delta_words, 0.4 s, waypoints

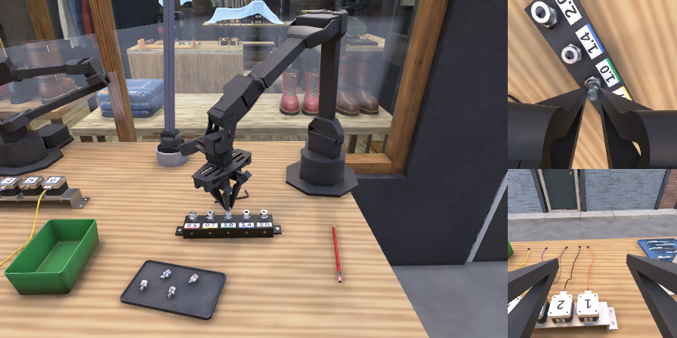R -773 266 706, 0 27 -96, -100 -4 -1, 66. L -57 408 578, 1 100 0, -56 1 -83, 11. Camera 476, 0 48 88, 100 -1 0

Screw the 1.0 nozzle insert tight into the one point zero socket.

R right 0 tipaway 0 L right 2 away 1 tipaway 1 cw 49 close 4
